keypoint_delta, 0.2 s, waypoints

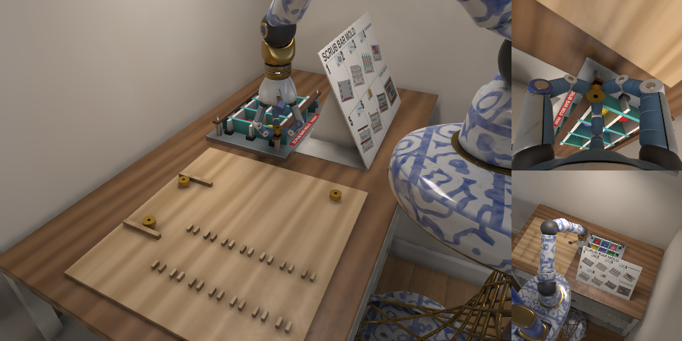R 46 454 784, 1 100 0, -88 1 47, 20, tips 0 -19 131, 15 8 131, -15 9 131. Base. Camera 522, -1 59 81, 100 2 0

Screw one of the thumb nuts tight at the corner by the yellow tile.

R501501501478500496518500499t500504498i494499497m505496497 B500500500
